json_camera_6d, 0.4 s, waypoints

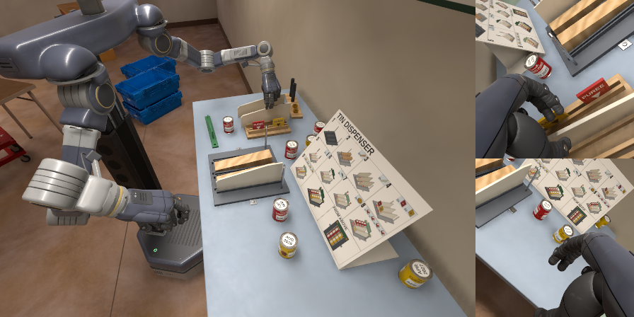R -172 149 542, 5 72 69, 94 -27 22, 59, tips 15 10 124, 24 83 125, 7 83 125, -10 40 66, -21 39 59. L 142 -260 1107, 6 72 70, -18 -68 71, 29, tips 16 -25 124, 24 -69 125, 6 -68 125, -10 -40 66, -21 -39 59. Base. Camera 720, -5 -72 -69
{"right": {"position": [-0.172, 0.149, 0.542], "rotation": [-0.351, -0.639, 0.685, 0.935, -0.275, 0.223], "gripper": 0.059, "thumb": [0.015, 0.010, 0.124], "index": [0.024, 0.083, 0.125], "middle": [0.007, 0.083, 0.125], "ring": [-0.010, 0.040, 0.066], "little": [-0.021, 0.039, 0.059]}, "left": {"position": [0.142, -0.260, 1.107], "rotation": [-0.982, 0.165, -0.090, -0.179, -0.678, 0.713], "gripper": 0.029, "thumb": [0.016, -0.025, 0.124], "index": [0.024, -0.069, 0.125], "middle": [0.006, -0.068, 0.125], "ring": [-0.010, -0.040, 0.066], "little": [-0.021, -0.039, 0.059]}, "base": [0.000, 0.000, 0.000]}

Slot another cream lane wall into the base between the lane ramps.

{"right": {"position": [-0.172, 0.149, 0.542], "rotation": [-0.351, -0.639, 0.685, 0.935, -0.275, 0.223], "gripper": 0.059, "thumb": [0.015, 0.010, 0.124], "index": [0.024, 0.084, 0.125], "middle": [0.006, 0.084, 0.125], "ring": [-0.010, 0.040, 0.066], "little": [-0.021, 0.038, 0.059]}, "left": {"position": [0.143, -0.240, 1.125], "rotation": [-0.982, 0.165, -0.090, -0.180, -0.678, 0.712], "gripper": 0.018, "thumb": [0.015, -0.029, 0.124], "index": [0.024, -0.061, 0.125], "middle": [0.006, -0.061, 0.125], "ring": [-0.010, -0.040, 0.066], "little": [-0.021, -0.039, 0.059]}, "base": [0.000, 0.000, 0.000]}
